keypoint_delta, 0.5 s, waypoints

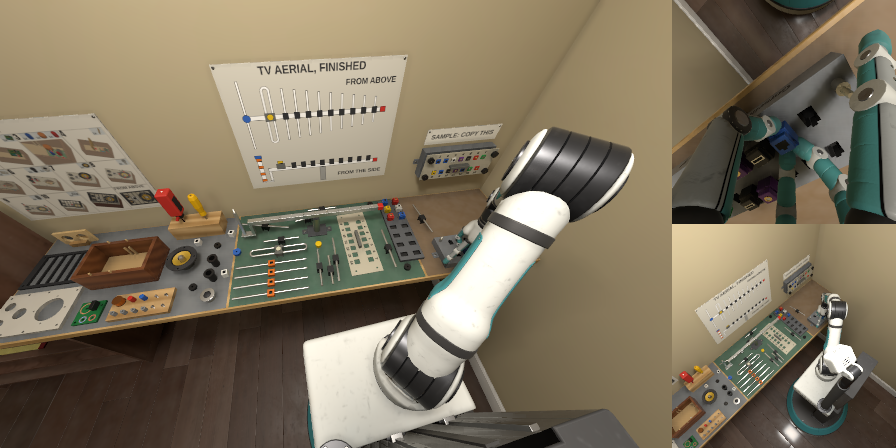R 485 710 468, 2 100 0, -14 1 99, 19, tips 0 -18 145, 100 -32 140, 7 16 145, -7 16 144, -90 -29 145. Base. Camera 757, 0 77 64, 100 0 0

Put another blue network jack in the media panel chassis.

R500494500502499492499499509t500495500i500500501m503503500r497504500l500500500 B501500500
